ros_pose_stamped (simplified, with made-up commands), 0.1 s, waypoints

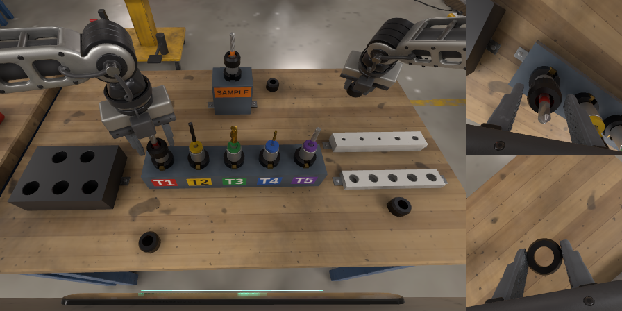R 604 -340 94, 43 -23 -87, -46 -89 0, 41. L 389 163 129, 0 0 -100, 39 -92 0, 52. Base. Head 0 57. Camera 110 0 518, 54 0 -84, 0 -100 0
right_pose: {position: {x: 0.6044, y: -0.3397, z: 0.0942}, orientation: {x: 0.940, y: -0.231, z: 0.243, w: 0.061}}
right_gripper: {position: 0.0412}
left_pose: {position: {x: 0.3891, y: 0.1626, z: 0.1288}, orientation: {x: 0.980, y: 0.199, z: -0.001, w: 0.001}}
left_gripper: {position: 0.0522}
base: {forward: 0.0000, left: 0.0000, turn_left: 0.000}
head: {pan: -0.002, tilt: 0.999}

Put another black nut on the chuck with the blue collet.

right_pose: {position: {x: 0.5569, y: -0.2848, z: 0.1230}, orientation: {x: 0.941, y: -0.233, z: 0.237, w: 0.059}}
right_gripper: {position: 0.0313}
left_pose: {position: {x: 0.3892, y: 0.1625, z: 0.1289}, orientation: {x: 0.854, y: 0.520, z: -0.001, w: 0.001}}
base: {forward: -0.0002, left: 0.0000, turn_left: 0.000}
head: {pan: 0.007, tilt: 0.981}
